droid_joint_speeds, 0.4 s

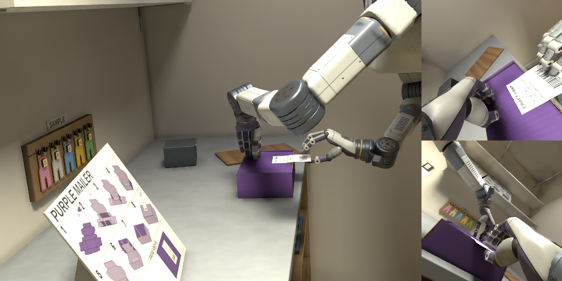R joints -24 19 -56 98 58 67 -62, 302 -46 887, 89 0 -45, 45 0 89, 18, tips 14 30 124, 21 62 125, 4 62 125, -12 63 121, -28 65 109. L joints 48 22 -73 90 70 -56 -30, 460 -48 890, -2 0 -100, -6 100 0, 22, tips 16 -28 125, 21 -65 126, 4 -65 125, -12 -64 121, -27 -66 109. Torso joints 815. Base. Camera 248 1558 1335, 21 -95 -23, -98 -19 -8

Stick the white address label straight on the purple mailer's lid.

[0.15, -0.07, -0.05, -0.36, 0.01, 0.08, 0.19, 0.86, 0.002, 0.010, 0.000, 0.000, -0.003, 0.000, 0.000, 0.000, 0.000, 0.000, 0.000, 0.000, 0.000, 0.000, 0.000, 0.00, 0.00, 0.00, 0.01, -0.01, 0.00, 0.01, 0.80, 0.000, -0.004, -0.002, 0.000, 0.005, -0.003, 0.003, 0.005, -0.001, 0.000, 0.000, 0.000, 0.000, 0.000, 0.000, 0.003, 0.000, 0.000, 0.000]
